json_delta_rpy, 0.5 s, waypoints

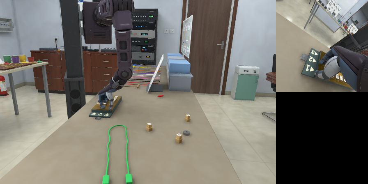R 27 -392 38, 0 0 -100, -78 62 0, 15, tips 12 16 104, 13 51 103, 5 37 62, -8 34 55, -18 33 50. Base. Camera -74 -1239 359, 28 92 -28, 96 -29 1

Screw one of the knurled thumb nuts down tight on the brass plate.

{"arm": {"position": {"x": 9.0, "y": 18.4, "z": 0.2}, "rotation": {"roll": 0.2, "pitch": 0.1, "yaw": 0.1}, "grip": 0.33, "thumb": {"thumb_x": -0.1, "thumb_y": -0.1, "thumb_z": 0.0}, "index": {"index_x": -5.4, "index_y": 23.9, "index_z": 1.6}, "middle": {"middle_x": -0.1, "middle_y": 0.1, "middle_z": -0.3}, "ring": {"ring_x": 0.0, "ring_y": -0.1, "ring_z": 0.0}, "little": {"little_x": 0.1, "little_y": 0.2, "little_z": -0.3}}, "base": {"forward": -0.4, "left": 0.0, "turn_left": 0.0}}
